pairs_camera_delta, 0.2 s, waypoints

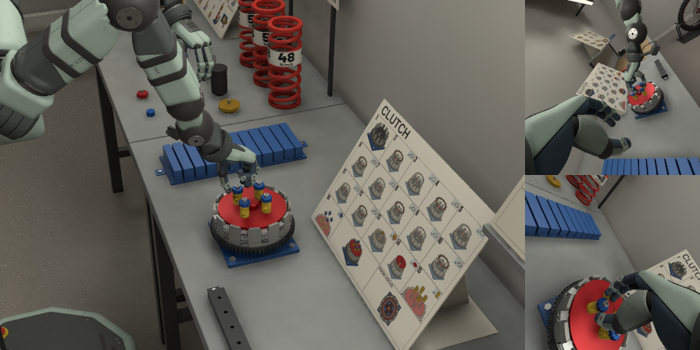R -51 19 1599, 1 83 56, 79 -35 50, 28, tips 12 19 104, 20 60 105, 5 60 105, -9 34 55. L -146 -214 1718, 5 94 34, -76 -19 63, 29, tips 13 -18 105, 20 -60 105, 5 -60 106, -8 -34 55. Base. Camera 1054, -1 -82 -57

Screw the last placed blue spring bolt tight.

R: position x=+1 y=+0 z=+1 rotation rx=+0.0 ry=-20.9 rz=-13.9 grip=-1 thumb thumb_x=+0 thumb_y=+0 thumb_z=+0 index index_x=+0 index_y=-1 index_z=+0 middle middle_x=+0 middle_y=+0 middle_z=+0 ring ring_x=+0 ring_y=+0 ring_z=+0 | L: position x=+0 y=+0 z=+0 rotation rx=-0.1 ry=+0.0 rz=+0.0 grip=-1 thumb thumb_x=+0 thumb_y=+0 thumb_z=+0 index index_x=+0 index_y=+0 index_z=+0 middle middle_x=+0 middle_y=+0 middle_z=+0 ring ring_x=+0 ring_y=+0 ring_z=-1 | base forward=+0 left=+0 turn_left=+0.0
